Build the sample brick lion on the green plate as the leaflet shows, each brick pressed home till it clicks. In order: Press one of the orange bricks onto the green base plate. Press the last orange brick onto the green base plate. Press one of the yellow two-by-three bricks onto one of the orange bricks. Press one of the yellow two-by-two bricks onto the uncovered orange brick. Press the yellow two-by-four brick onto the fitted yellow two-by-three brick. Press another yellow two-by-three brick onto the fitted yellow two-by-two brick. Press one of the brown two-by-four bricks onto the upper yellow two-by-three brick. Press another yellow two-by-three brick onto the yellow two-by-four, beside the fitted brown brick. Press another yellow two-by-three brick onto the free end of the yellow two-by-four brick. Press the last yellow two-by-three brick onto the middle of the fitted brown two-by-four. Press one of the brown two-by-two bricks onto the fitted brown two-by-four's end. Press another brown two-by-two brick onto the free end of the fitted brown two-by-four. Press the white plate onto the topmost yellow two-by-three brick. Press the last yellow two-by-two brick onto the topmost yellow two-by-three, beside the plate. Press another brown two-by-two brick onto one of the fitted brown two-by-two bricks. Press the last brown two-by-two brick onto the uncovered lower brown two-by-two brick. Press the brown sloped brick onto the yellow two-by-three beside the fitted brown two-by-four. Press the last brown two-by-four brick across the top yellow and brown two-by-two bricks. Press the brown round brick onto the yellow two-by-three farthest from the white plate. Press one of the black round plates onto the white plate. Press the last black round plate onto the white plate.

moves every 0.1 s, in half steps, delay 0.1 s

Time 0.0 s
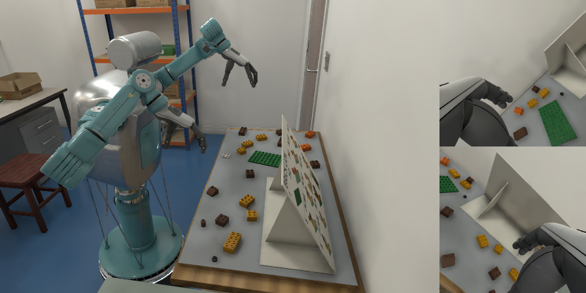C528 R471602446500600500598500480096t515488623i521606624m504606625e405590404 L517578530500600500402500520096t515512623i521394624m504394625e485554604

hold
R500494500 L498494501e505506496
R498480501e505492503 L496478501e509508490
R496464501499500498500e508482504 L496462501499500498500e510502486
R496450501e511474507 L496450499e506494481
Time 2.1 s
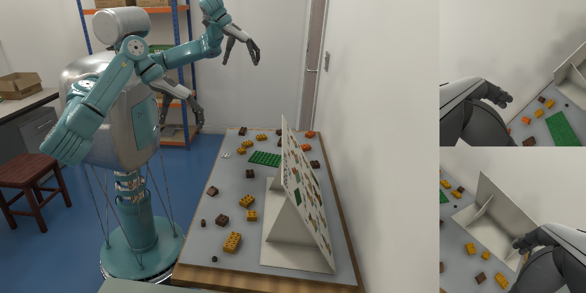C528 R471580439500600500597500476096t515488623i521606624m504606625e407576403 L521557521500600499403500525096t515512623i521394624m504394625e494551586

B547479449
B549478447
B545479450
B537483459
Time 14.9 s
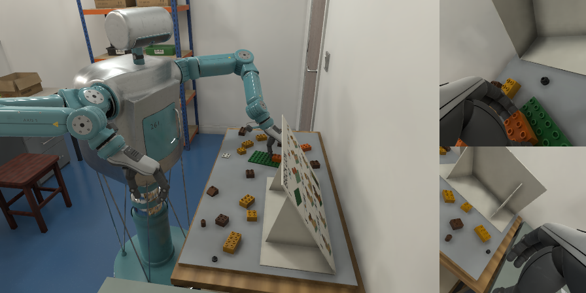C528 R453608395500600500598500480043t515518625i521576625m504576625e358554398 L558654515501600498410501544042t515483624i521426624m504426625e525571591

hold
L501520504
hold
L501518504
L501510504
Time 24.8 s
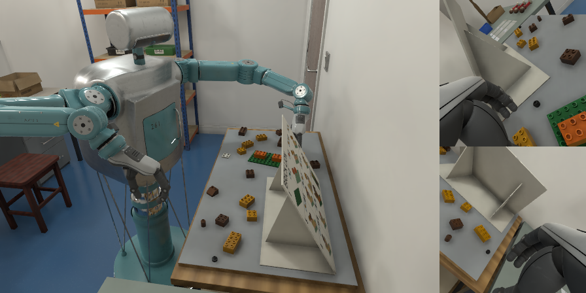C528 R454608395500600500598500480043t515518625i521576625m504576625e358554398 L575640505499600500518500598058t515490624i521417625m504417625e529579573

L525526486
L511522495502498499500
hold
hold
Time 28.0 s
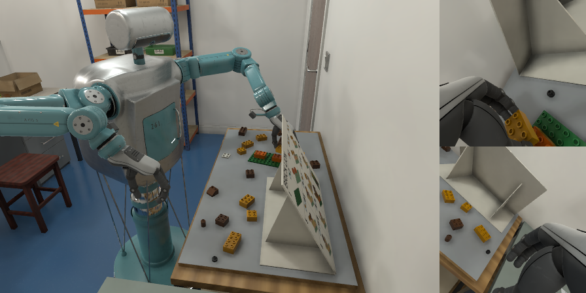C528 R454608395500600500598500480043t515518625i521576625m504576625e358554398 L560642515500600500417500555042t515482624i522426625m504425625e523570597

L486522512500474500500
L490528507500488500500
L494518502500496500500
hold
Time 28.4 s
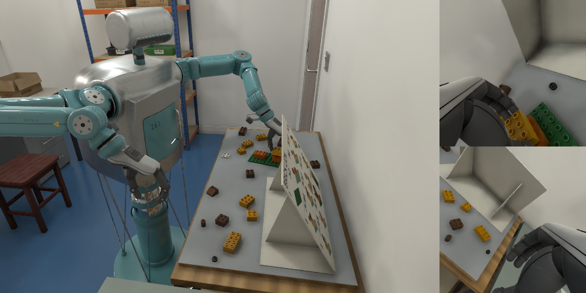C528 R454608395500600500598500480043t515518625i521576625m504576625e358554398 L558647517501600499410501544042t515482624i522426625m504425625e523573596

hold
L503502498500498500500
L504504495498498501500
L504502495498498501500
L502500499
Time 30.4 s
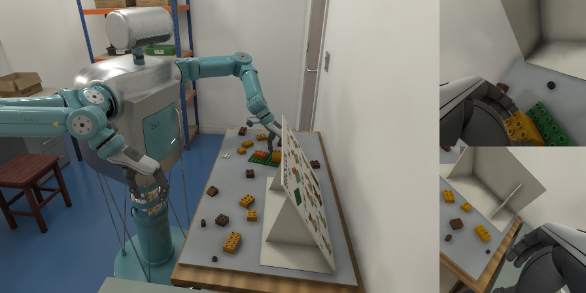C528 R453608395500600500598500480043t515518625i521576625m504576625e358554398 L558649516501600498410502543042t515483624i521427625m504426624e524574595

hold
L499510503
L499502503
L498502501
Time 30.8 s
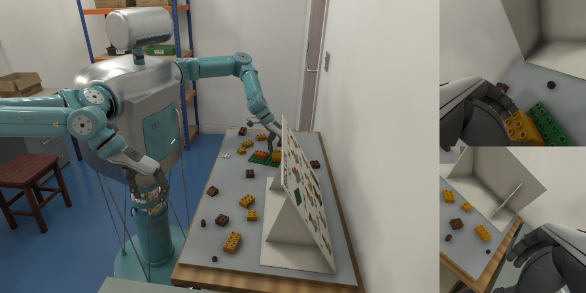C528 R454608395500600500598500480043t515518625i521576625m504576625e358554398 L558649516501600499410501543042t515483624i522427625m504426625e524574595

L498502501t501480496i499511498m500505499
Lt500493499i500504499m500502499
L500500500t500501500i500500499m500500499
L500498500t500502500i500499500m500499500
L498492501t500502500i500499500m500499500e500488500
L487474499500502500500t500502500i500498500m500498500
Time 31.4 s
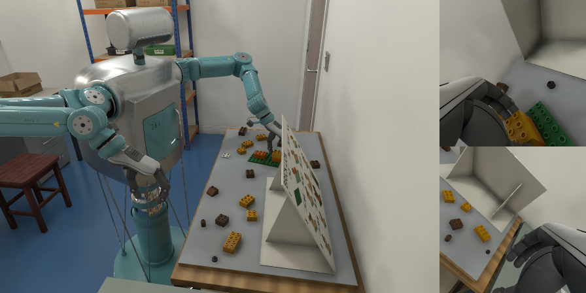C528 R454608395500600500598500480043t515518625i521576625m504576625e358554398 L558649516500600499410501543046t515486624i521425625m504424625e524573595

L472456497500506500500t500498500i500499501m500499501
L442458495500516500500t500491499i499504500m500502500
L412466490500528500500t501484498i499509499m500505499
L391478483501534502500t500498500i500501500m500501500
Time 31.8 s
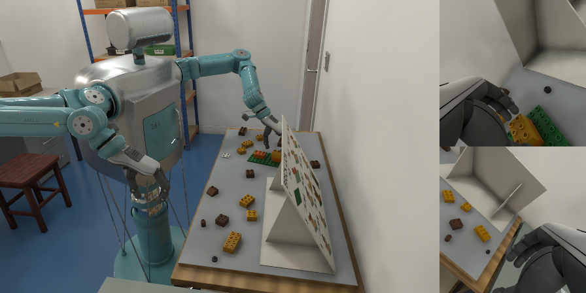C528 R454608395500600500598500480043t515518625i521576625m504576625e358554398 L546640515501600499415501553037t515478624i521428625m504425625e522570599

L386486472501536502500t500504501i500496501e503490493
L396490447501538502500
L412492421500538500500i500498500
L438496397500538500500e535494400
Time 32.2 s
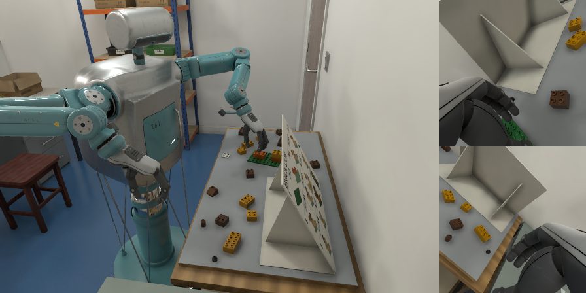C528 R454608395500600500598500480043t515518625i521576625m504576625e358554398 L526638507500600499430501572042t515482624i521424626m504425625e525569592

L460500385501536502500e531490387
L475500378501536502500e521490383
L477500377498538501500e511492390
L478500376498538501500e502494391
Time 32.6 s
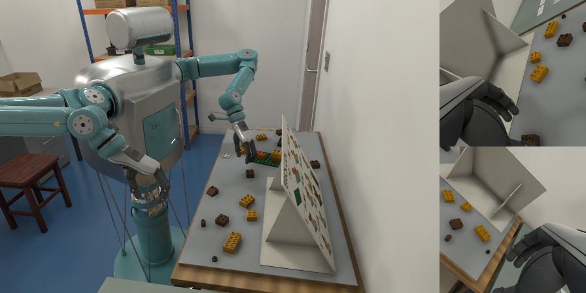C528 R454608395500600500598500480043t515518625i521576625m504576625e358554398 L518637483500600500452500588042t515482624i521424625m504425625e530567567

L478498376500538500500e494494392
L483498375499538498500e484498388
L487500377497536499500e477500396
L501500382498534501500
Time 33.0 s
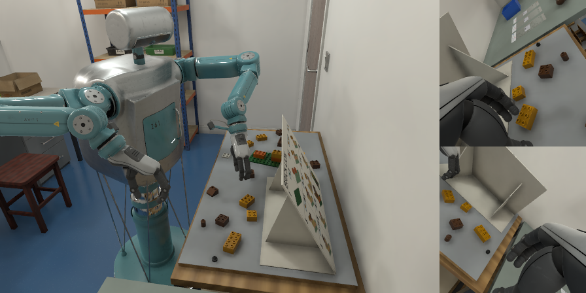C528 R454608395500600500598500480043t515518625i521576625m504576625e358554398 L512637453500600501482499598043t515482624i521424625m504425625e527566543

L518500393497534499500
L536506412497530499500
L547514433499524498500
L537528461499514498500
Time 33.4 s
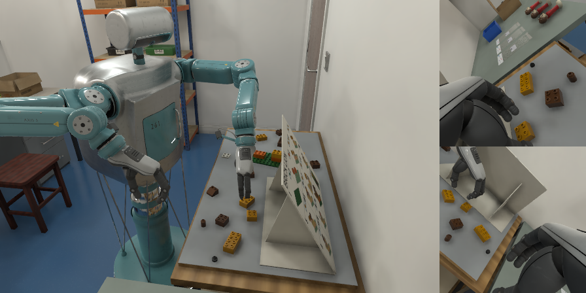C528 R454608395500600500598500480043t515518625i521576625m504576625e358554398 L518639434500600501504499600043t515482624i521424625m504425625e520574527

L521536484497508499500
L509526496
hold
hold
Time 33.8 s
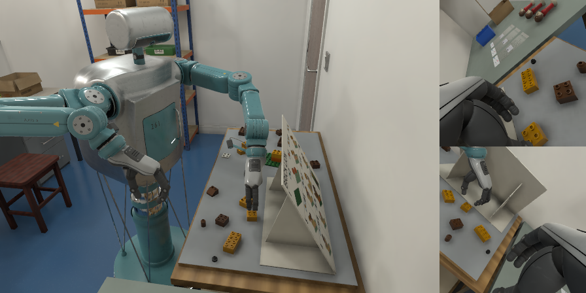C528 R454608395500600500598500480043t515518625i521576625m504576625e358554398 L521644431500600500507500600043t515482624i521424625m504425625e518579525

hold
L501516497
L501532494502500499500
L499540496e489536490
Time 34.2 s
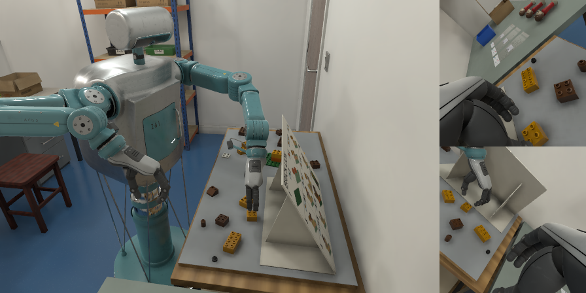C528 R454608395500600500598500480043t515518625i521576625m504576625e358554398 L521646431500600500507500600043t515482624i521424625m504425625e517582524

L501536497e491540497
L500532500e492534498
L500524500t500497500i500502500m500502500e492526498
L500516500t500494500i500505500m500505500e494520499
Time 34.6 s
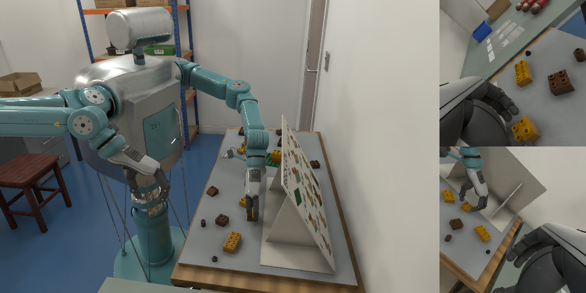C528 R454608395500600500598500480043t515518625i521576625m504576625e358554398 L521654431500600500507500600042t515482624i521425625m504425625e515589523

L500510500e496514501
Lt500495500i500505500m500505500
Lt500496500i500505500m500505500
Lt500496500i500505500m500505500
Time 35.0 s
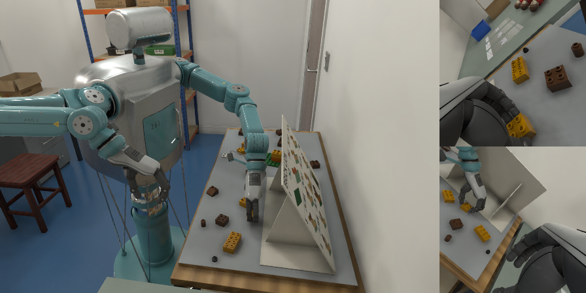C528 R454608395500600500598500480043t515518625i521576625m504576625e358554398 L521655431500600500507500600031t516476625i521430625m504430625e515591523

L498496501t500499500i500501500m500499500
L498478511t500491498i500504499m500502499
L499458527500502500500t501482495i500509497m500504498
L498454556500506500500t502477493i500514496m500507498
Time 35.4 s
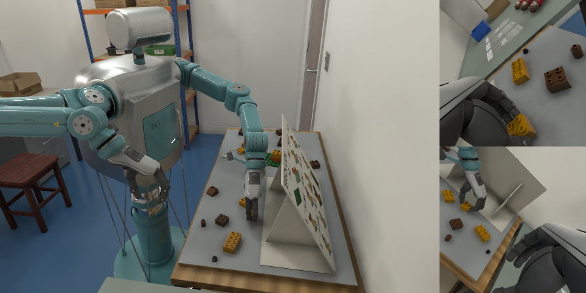C528 R454608395500600500598500480043t515518625i521576625m504576625e358554398 L521652432500600500507500600028t515474624i521432625m504431625e518588527

L495462584500510500500t502479493
L494472607500512500500t502479494i499515496m500509498
L490478619499514503500m500509497
L492480623501514502500
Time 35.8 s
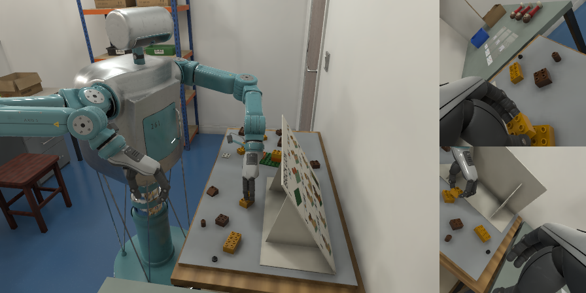C528 R454608395500600500598500481043t515518625i521576625m504576625e358554398 L520644451501600500514500599026t515473624i521432625m504432625e527584549

L495482623501514502500
L504484622501514502500
L513488623501514502500
L529492620501516502500
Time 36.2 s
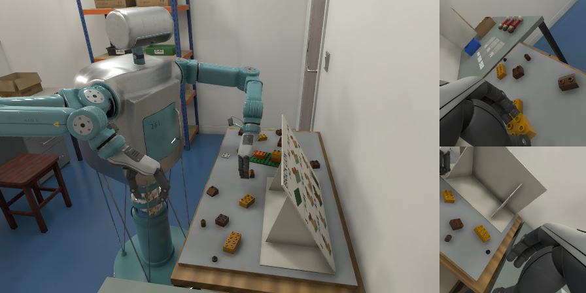C528 R454608395500600500598500480043t515518625i521576625m504576625e358554398 L520640477501600499524501597026t515474624i521433625m504432625e529583574

L541496617501516502500e480490604
L551500615501514502500
L556500611501514502500
L555502605501514502500
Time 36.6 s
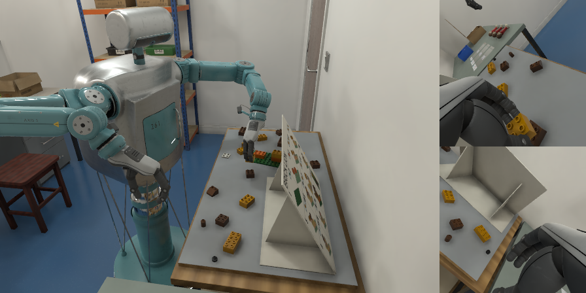C528 R454608395500600500598500480043t515518625i521576625m504576625e358554398 L529640501500600499534501594026t515474624i521433625m504432625e523582594

L551504596501512502500
L545512583500510500500
L538518569500508500500
L525530546502506499500
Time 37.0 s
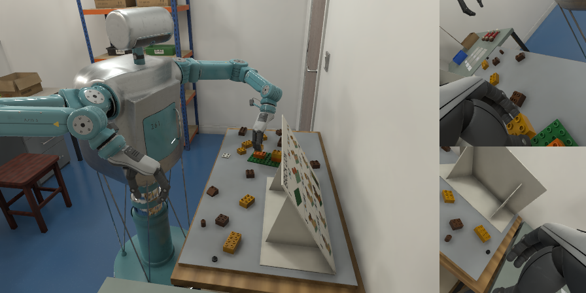C528 R454608395500600500598500480043t515518625i521576625m504576625e358554398 L540642522499600498543502590026t515474624i521433625m504432625e518583604

L513534523e498504501
L505524508
L501508502
hold
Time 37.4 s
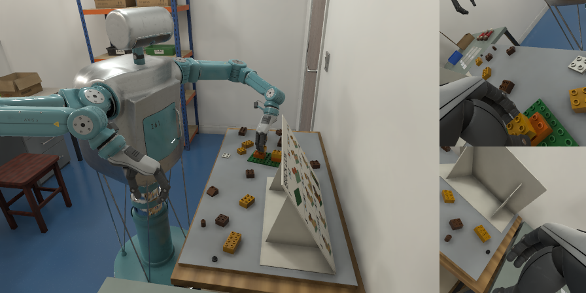C528 R454608395500600500598500480043t515518625i521576625m504576625e358554398 L541646526500600499544501590026t515474624i521433625m504432625e518583604

hold
L500500500
hold
L499502498499502503500
L498504497501504504500
L498502497
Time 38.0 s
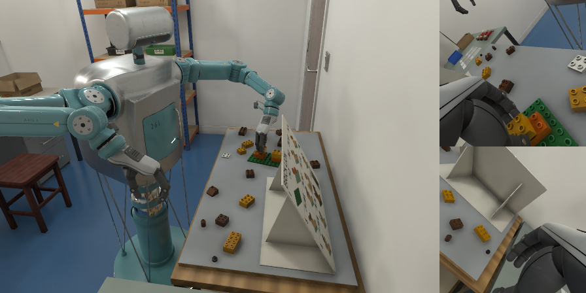C528 R454608395500600500598500480043t515518625i521576625m504576625e358554398 L541647525498600499545501589026t515474624i521433625m504432625e518584604

hold
hold
hold
L500506500
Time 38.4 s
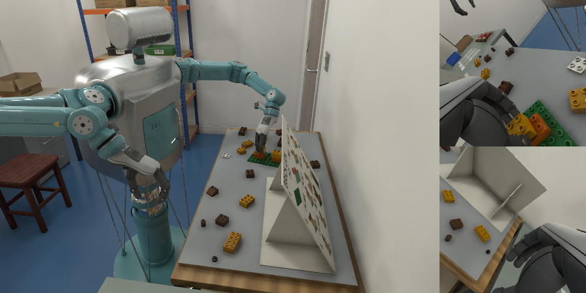C528 R454608395500600500598500480043t515518625i521576625m504576625e358554398 L541647525498600499545501589026t515474624i521433625m504432625e519584603

L500510500
L500512500
L500512500
L500516500
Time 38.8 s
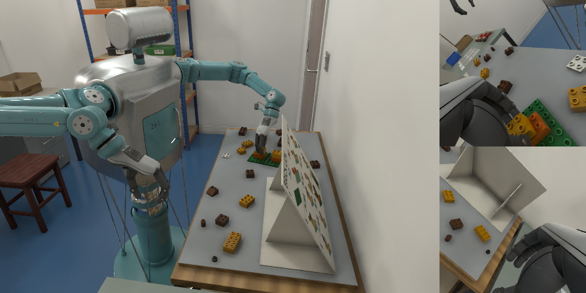C528 R454608395500600500598500480043t515518625i521576625m504576625e358554398 L541648525498600499545501589026t516474624i521433625m504433625e519584603

L500520500
L500516500
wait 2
L500508500
L500504500
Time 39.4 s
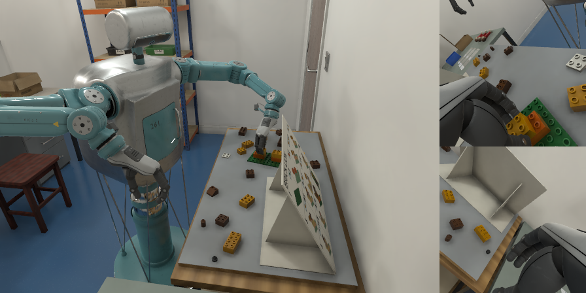C528 R454608395500600500598500480043t515518625i521576625m504576625e358554398 L541649525498600499546501589026t516474624i521433625m504433625e519585603

L500502500
Lt501483495i500510497m501505498
L500502500t500494499i500504500m500502500
L500500500t500501500i500499500m500499500
L500498500t500501500i500499500
L500494500t500501500i500498500m500498500
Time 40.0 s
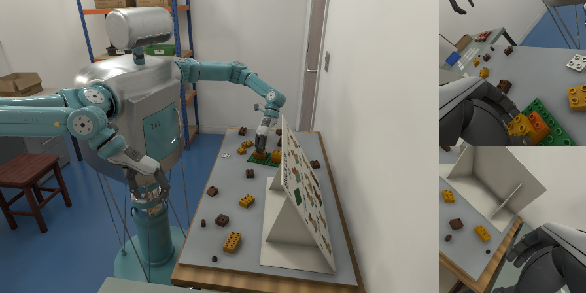C528 R454608395500600500598500480043t515518625i521576625m504576625e358554398 L541648525498600500546501589030t516476625i521431626m504431625e519584603

L497478495498498501500t500502500i500498500m500498500
L490464488500494500500t500505500i500495500m500495500
L484468479500482500500t500505500m500496500
L480478473500468500500t500502500i500499500m500499500
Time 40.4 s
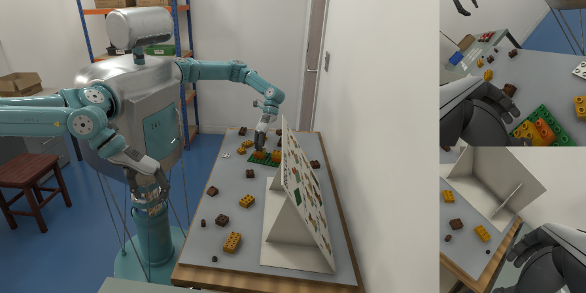C528 R454608395500600500598500480043t515518625i521576625m504576625e358554398 L539643522498600499540501592038t516480625i521427626m504427625e518582604

L473486465502458499500t500502500i500497500m500497500
L465490458502452499500i500498500e498484508
L462492453500448500500e503484501
L462496453500448500500
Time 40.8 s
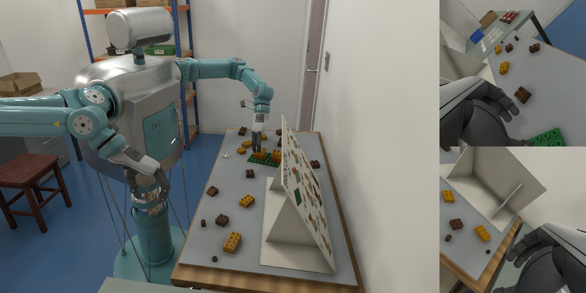C528 R454608395500600500598500480043t515518625i521576625m504576625e358554398 L531640513499600500502500600042t515481625i521425626m504424625e518580606

L462496453500448500500
L462498453500448500500
L467498457500450500500
L472498461499456498500
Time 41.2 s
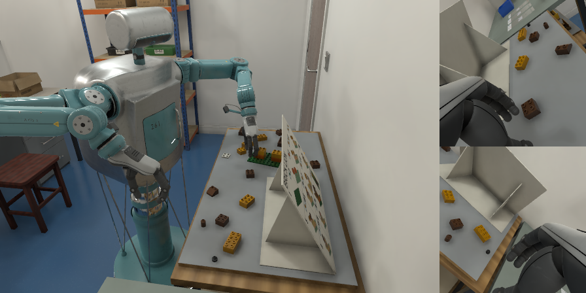C528 R454608395500600500598500480043t515518625i521576625m504576625e358554398 L524640504499600500471499596042t515482625i521425626m504424625e521581600

L473496463499470498500
L473498463500482500500
L482500476
L493500493500496500500
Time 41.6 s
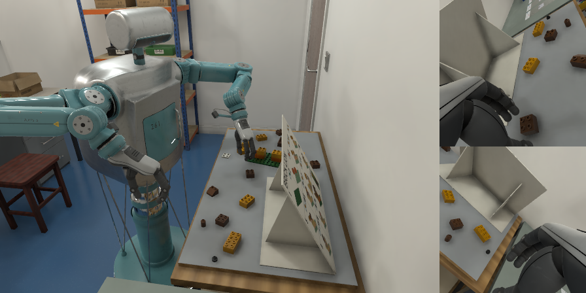C528 R454608395500600500598500480043t515518625i521576625m504576625e358554398 L519639497500600500456500590042t515482625i521425626m504424625e524585591

hold
hold
B499499499
B498494490
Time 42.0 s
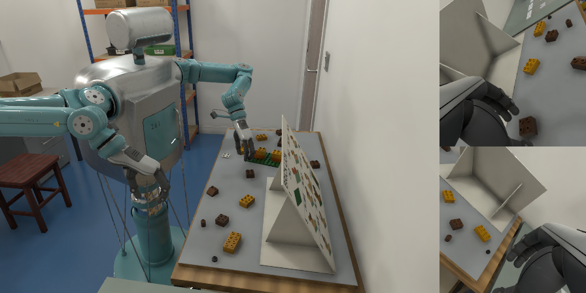C528 R453608395500600500598500480043t515518625i521576625m504576625e357554398 L519639497500600500456500590042t515482625i521425626m504424625e524585591

L500500500 B495486473
B492477455
B490470444
B489468441
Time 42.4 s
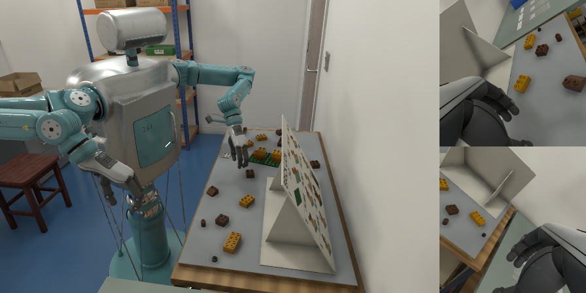C528 R431608384500600500595500469043t515518625i521576625m504576625e336554398 L509639478500600500467500594042t515482625i521425626m504424625e525585570

B490471446
B492478458
B495488476
hold
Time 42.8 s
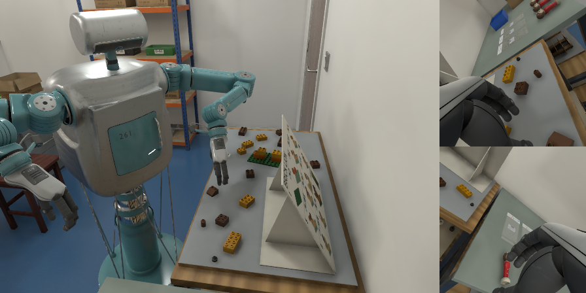C528 R405608375500600500590500457043t515518625i521576625m504576625e313554402 L494639458500600500479500598042t515482625i521425626m504424625e523585547

hold
hold
hold
hold
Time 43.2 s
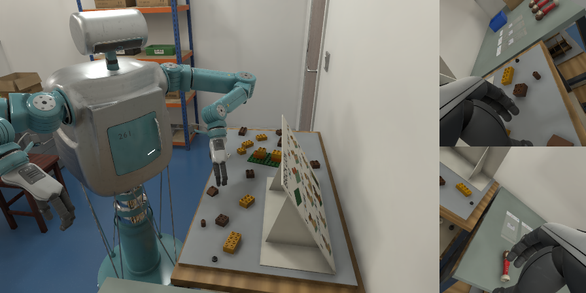C528 R406608376500600500590500457043t515518625i521576625m504576625e314554402 L495639459500600500479500598042t515482625i521425626m504424625e523585548

L500500500
hold
hold
L501480490500498500500
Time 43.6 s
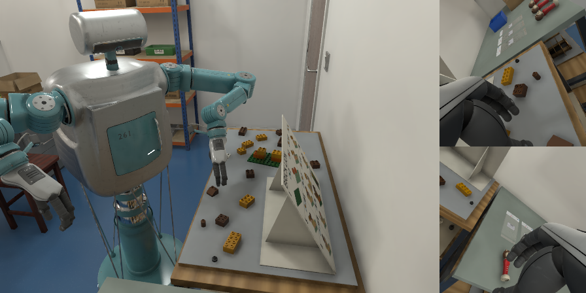C528 R406608376500600500590500457043t515518625i521576625m504576625e314554402 L495639458500600500479500598042t515482625i521425626m504424625e523585548

L505462477500492500500
L509468454500480500500
L512484433500468500500
L517496413500456500500
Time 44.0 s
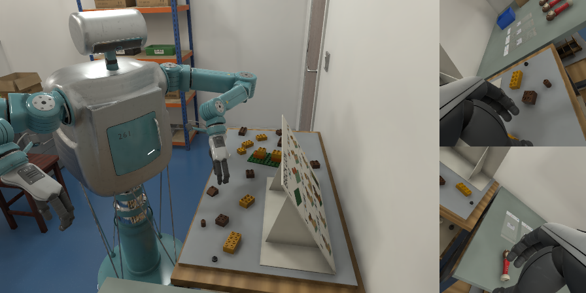C528 R406608376500600500590500457043t515518625i521576625m504576625e314554402 L496634449500600500466500594042t515482625i521425626m504424625e524584537

L519504399500448500500
L520510391499446499500e470508375
L522512390499444499500
L522512393500446497500
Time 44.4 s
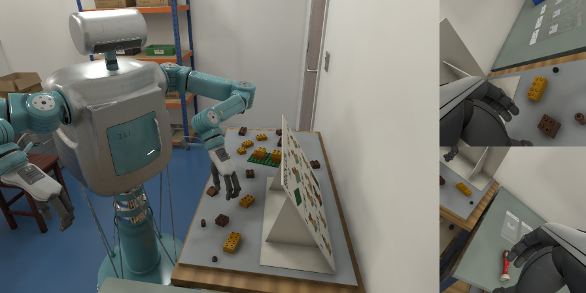C528 R406608376500600500590500457043t515518625i521576625m504576625e314554402 L501635427499600500432499574042t515482625i521425626m504424625e517586511

L519514399499448499500
L517518410499454499500
L515524427499462499500
L511532453499476499500
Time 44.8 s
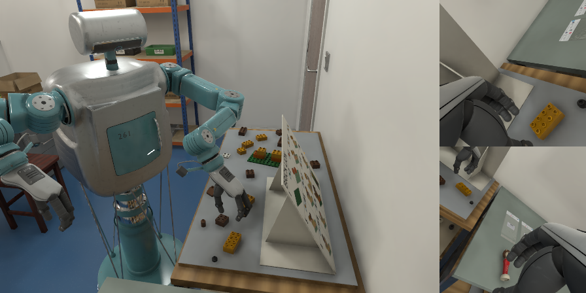C528 R406608376500600500590500457043t515518625i521576625m504576625e314554402 L504639408499600501412499547042t515482625i521425626m504424625e504588490

L507536474499488499500
L504524490
hold
L500500500499500499500
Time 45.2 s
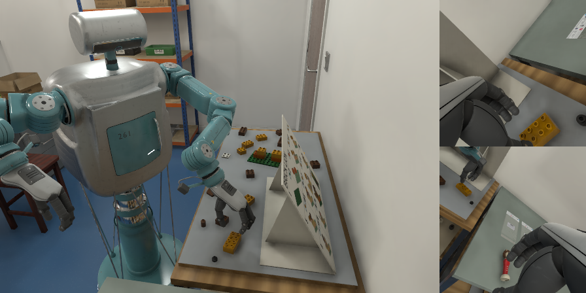C528 R406608376500600500590500457043t515518625i521576625m504576625e314554402 L505643405499600500409499542042t515482625i521425626m504424625e500590487

hold
hold
L500518497
L501534496e491508495
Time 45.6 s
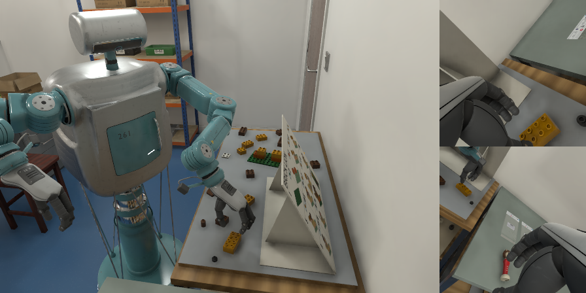C528 R406608376500600500590500457043t515518625i521576625m504576625e314554402 L505646404500600500409500542042t515482625i521425626m504424625e499591487

L501540499501500499500e491512495
L501536499
L500532500
L500524500t500496500i500503500m500503500
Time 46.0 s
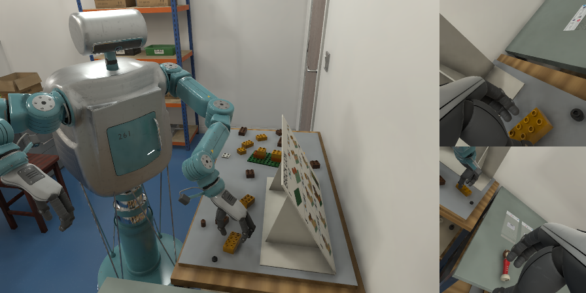C528 R406608376500600500590500457043t515518625i521576625m504576625e314554402 L505653404500600500409500542042t515482625i521425626m504424625e497594486

L500516500t500494500i500506500m500505500
L500510500
Lt500495500i500506500m500505500
Lt499496500i500506500m500505500
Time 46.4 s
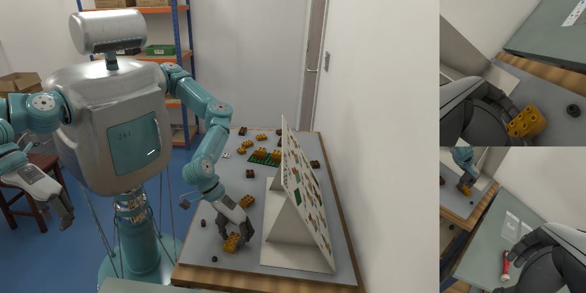C528 R406608376500600500590500457043t515518625i521576625m504576625e314554402 L505655404501600500409500542031t516476625i521431626m504429625e497595486

L500500500t499500500i500503500m500505500
L499498501t500499499m501500500
L499480507500502500500t501489497i500507498m500502499
L501462514500506500500t502479494i499512496m500504498
